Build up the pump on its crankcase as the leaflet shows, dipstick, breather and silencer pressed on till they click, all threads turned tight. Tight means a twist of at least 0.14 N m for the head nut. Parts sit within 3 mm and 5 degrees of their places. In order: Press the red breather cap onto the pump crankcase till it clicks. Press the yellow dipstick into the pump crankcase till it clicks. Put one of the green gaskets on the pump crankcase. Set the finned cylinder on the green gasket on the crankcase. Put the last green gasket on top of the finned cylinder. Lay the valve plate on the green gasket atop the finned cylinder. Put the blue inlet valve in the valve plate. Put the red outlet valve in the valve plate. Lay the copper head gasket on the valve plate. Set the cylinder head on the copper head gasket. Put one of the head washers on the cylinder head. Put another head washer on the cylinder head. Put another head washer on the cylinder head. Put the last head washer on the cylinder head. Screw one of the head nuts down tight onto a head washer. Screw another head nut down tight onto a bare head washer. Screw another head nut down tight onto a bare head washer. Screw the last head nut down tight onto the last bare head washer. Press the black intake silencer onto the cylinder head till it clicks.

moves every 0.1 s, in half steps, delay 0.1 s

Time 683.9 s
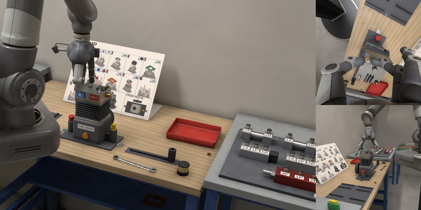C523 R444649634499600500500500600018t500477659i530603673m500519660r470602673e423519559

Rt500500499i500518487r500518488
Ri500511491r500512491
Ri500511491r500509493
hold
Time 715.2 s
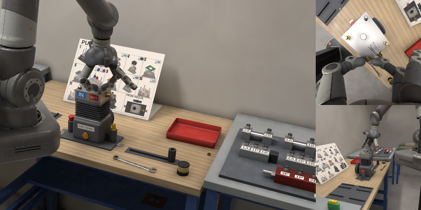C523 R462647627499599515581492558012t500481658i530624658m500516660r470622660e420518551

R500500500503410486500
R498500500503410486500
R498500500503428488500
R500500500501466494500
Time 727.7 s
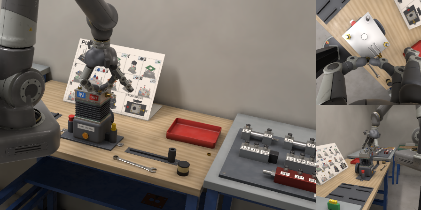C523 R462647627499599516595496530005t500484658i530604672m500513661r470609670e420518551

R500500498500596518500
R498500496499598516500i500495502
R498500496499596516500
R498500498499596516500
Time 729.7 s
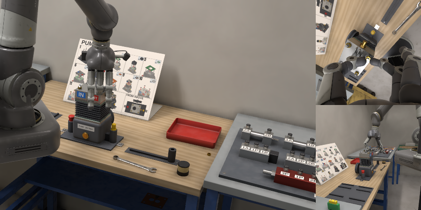C523 R462647627498599517533517407010t500481659i530595676m500515660r470606672e420518550

R502500500501404484500t500499499i500515492r500508494
R502500502501404484500i500517491r500514489
R500500502503404484500t500501499i500520487r500513491
R500500500503404484500i500515489
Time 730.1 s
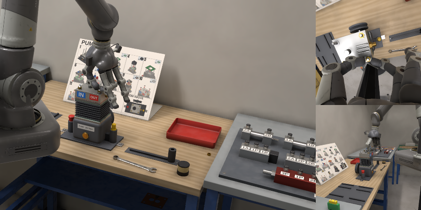C523 R462647627498599517588510454013t500480658i530611667m500516661r470613667e420518551

R500500500500404482500i500512491r500505496
R500500502501406484500i500508494r500508493
R500500502501406484500
R500498500501404484500i500501499
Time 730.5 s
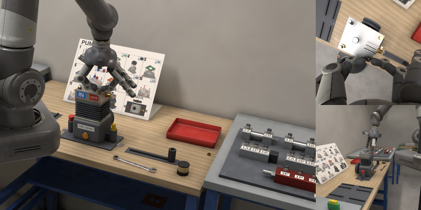C523 R462647627499599516597497525012t500481658i530624658m500516661r470623659e420518551

R500498500501404484500
R500500502503404484500
R500500500503404484500i500502498
R498500500501406484500
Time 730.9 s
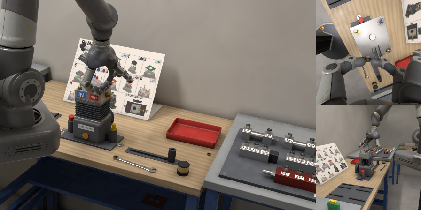C523 R462647627499599517554486583012t500481658i530623659m500516661r470624657e420518551

R498500500501418486500
R500500500499454492500
R502500498500486498500i500503497
hold
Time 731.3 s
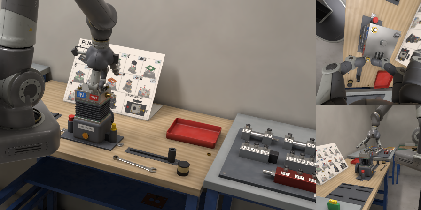C523 R462647627499599517517484597012t500481658i530623659m500516661r470625657e420518551

R500500500
Rt500505500i500502498m500494500
hold
Rt500505500m500494500
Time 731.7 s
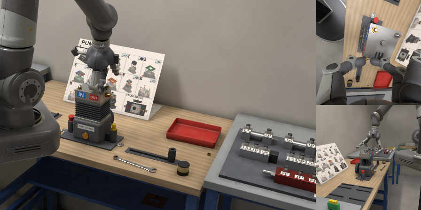C523 R462647627499599517517484597006t500483658i530622660m500513661r470625657e420518551

Rt500500499m500499499
Rt500501498i500502498m500496497r500499501
Rt500503497i500499501m500493495r500494505
R500500500500512502500t500504497i500495504m500491495r500493506
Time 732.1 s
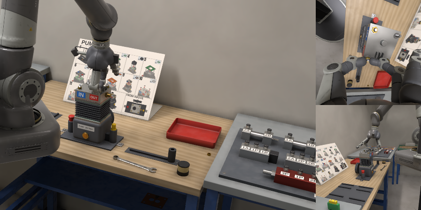C523 R462647627499599517517484597006t500483658i530620661m500512661r470623659e420518551

R500498500499550508500i500492506r500492506
R502498498499582514500t500505498i500492506r500492506
R502500498499594516500i500492506r500492506
R500500498499596516500i500492505r500492505
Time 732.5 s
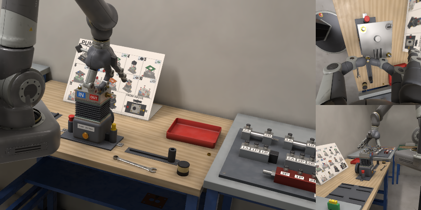C523 R462647627499599517565488575005t500484658i530612668m500512661r470613666e420518551

R500500498499596516500i500495503r500492505
R500500496499596516500r500492505
R500500496498596518500i500495502r500492505
R498500496498598518500i500495503r500492504
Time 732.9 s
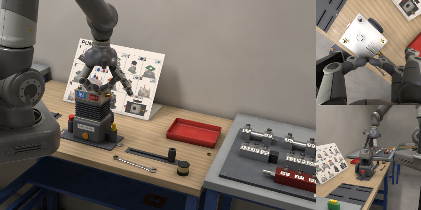C523 R462647627498599516599500512005t500484658i530605671m500512661r470603673e420518551

R498502496499598516500i500494503
R498502496499596516500i500494503r500496502
R496500496499596516500t500505497i500496502r500496501
R496500498497596516500i500496501r500497501
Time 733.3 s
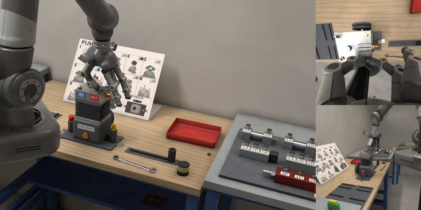C523 R462647627498599517580511441005t500483659i530598675m500512660r470596676e420518550

R496500498498596518500
R496502498500594518500i500497501
R496502498499594516500
R496500500499594516500
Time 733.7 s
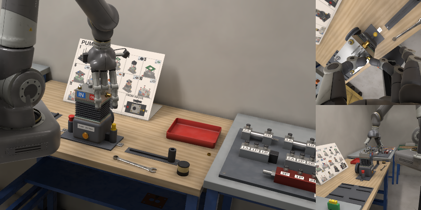C523 R462647627498598517519517403005t500483659i530595676m500512660r470595676e420518550

R496500500499578514500
R496500500499542506500
hold
hold
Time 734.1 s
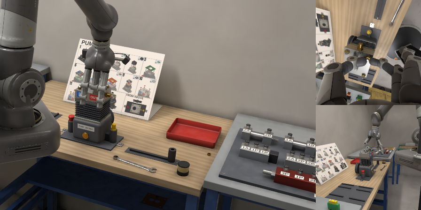C523 R462647627499599517482517403005t500483659i530594676m500512660r470595676e420518550

R498502500500496500500t500504497m500493496
R498502500500488500500t500502499m500497499
R498500500501454494500t500499500m500501500
R498500500501420486500t500498500m500502500
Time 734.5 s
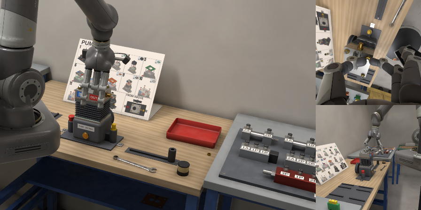C523 R462647627498598517497517402006t500483659i530594676m500512660r470595676e420518550

R500500500501406484500t500496500m500504500
R502500502501404484500t500497500i500504498m500504500r500504498
R502500502503404484500t500499500i500514493r500514493
R500500500503404484500i500517491r500520489
